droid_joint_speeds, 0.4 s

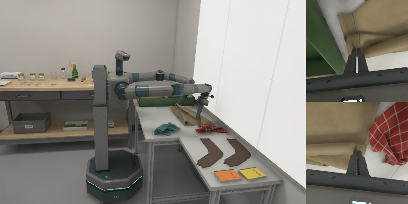R joints 100 25 -107 56 110 -94 28, 728 -261 855, -21 0 -98, 0 -100 0, 3. L joints 96 11 -108 45 121 -105 33, 681 137 841, -47 -1 -88, 1 -100 1, 6. Torso joints 563. Base. Camera -43 -1868 1536, 21 93 -31, 98 -20 4

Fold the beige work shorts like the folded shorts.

[-0.05, -0.09, 0.02, -0.23, -0.08, 0.07, -0.12, 1.00, -0.02, -0.04, -0.01, -0.09, -0.04, 0.00, -0.06, 0.94, 0.000, 0.000, 0.000, 0.000]
